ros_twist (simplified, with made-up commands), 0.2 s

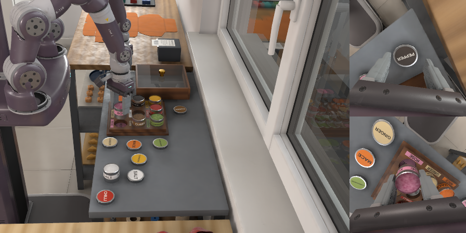R 339 -37 95, -1 0 -100, -70 71 1, 48. L 338 381 35, 0 0 -100, 70 71 0, 70. Base. Camera 376 -1296 893, 11 83 -55, 99 -9 6

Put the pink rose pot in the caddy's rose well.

right_twist: {linear: {x: 0.000, y: -0.004, z: -0.093}, angular: {x: 0.00, y: 0.00, z: 0.00}}
right_gripper: {position: 0.039}
left_twist: {linear: {x: 0.002, y: 0.001, z: -0.001}, angular: {x: 0.00, y: 0.00, z: 0.00}}
left_gripper: {position: 0.070}
cmd_vel: {linear: {x: 0.000, y: 0.000}, angular: {z: 0.00}}
